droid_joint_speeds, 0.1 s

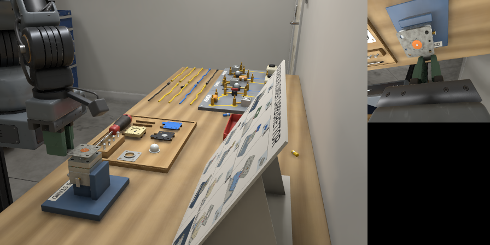R joints 43 22 115 0 42 -40, 358 -276 932, 0 0 -100, -5 -100 0, 13. Torso joints 504. Base. Camera 707 -832 1221, -18 92 -36, 98 20 1

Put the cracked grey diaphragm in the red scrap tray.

[-0.20, -0.19, -0.06, 0.00, 0.25, 0.20, 0.91, 0.000, 0.000, 0.000, 0.00]
